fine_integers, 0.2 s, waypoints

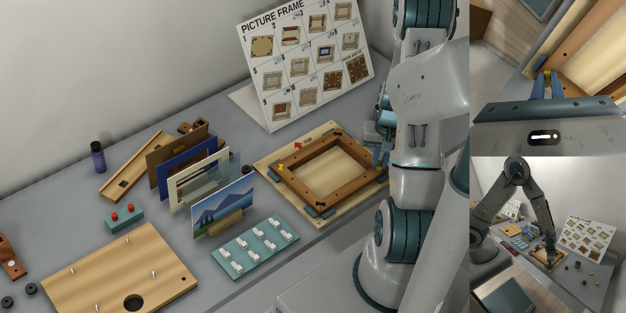R 361 -281 46, 0 0 -100, 70 72 0, 11. Base. Camera -302 643 1224, 55 -40 -73, -58 -81 0
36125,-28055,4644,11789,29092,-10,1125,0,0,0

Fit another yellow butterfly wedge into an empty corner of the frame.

36127,-28057,4537,11725,29113,-28,0,27,0,0
